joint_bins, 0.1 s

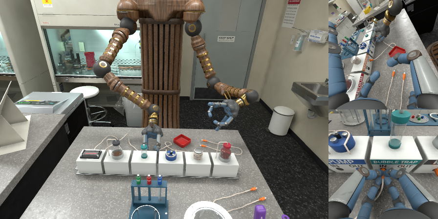R joints 21 64 -124 86 -1 -65 -112, 775 -19 48, 81 1 -58, -40 -71 -58, 4, tips 0 -12 176, 11 3 178, -1 12 178, -13 1 179. L joints 76 24 -54 91 83 -99 28, 615 339 197, 25 -85 -47, -88 -40 27, 35, tips 0 27 162, 146 0 158, 0 -27 163, -145 0 158. Torso joints 491. Base. Camera 1659 66 812, -88 -2 -47, -3 100 2

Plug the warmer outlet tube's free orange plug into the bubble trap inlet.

128 128 128 128 128 128 128 0 128 128 128 128 128 128 128 128 128 128 128 128 128 128 128 128 128 128 128 46 128 128 128 128 128 128 128 128 128 128 128 128 128 128 128 128
